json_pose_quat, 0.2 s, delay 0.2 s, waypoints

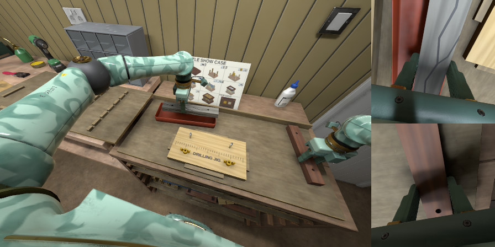R 490 -396 41, 0 -1 -100, 10 -99 1, 43. L 576 162 108, 0 -2 -100, -100 -10 1, 43. Base. Head 17 50. Camera 142 23 524, 61 19 -77, 29 -96 0
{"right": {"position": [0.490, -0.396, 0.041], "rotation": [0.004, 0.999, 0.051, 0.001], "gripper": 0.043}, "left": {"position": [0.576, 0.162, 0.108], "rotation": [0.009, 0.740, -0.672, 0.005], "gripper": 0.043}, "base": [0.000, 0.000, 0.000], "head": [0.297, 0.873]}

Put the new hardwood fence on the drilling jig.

{"right": {"position": [0.490, -0.397, 0.046], "rotation": [0.004, 0.999, 0.052, 0.001], "gripper": 0.033}, "left": {"position": [0.595, 0.180, 0.089], "rotation": [0.005, 0.752, -0.659, 0.004], "gripper": 0.033}, "head": [0.309, 0.868]}
